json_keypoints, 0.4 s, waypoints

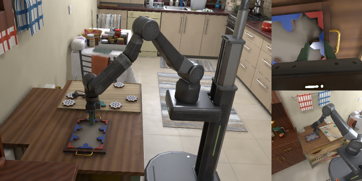R 606 240 31, 0 0 -100, -2 -100 0, 38. Base. Camera 425 1395 787, -3 -90 -44, -100 1 5
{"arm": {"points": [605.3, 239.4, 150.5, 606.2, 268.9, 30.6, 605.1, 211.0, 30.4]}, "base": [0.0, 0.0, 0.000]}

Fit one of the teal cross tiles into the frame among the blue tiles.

{"arm": {"points": [605.1, 239.0, 150.3, 606.1, 275.6, 30.3, 604.8, 202.8, 30.2]}}
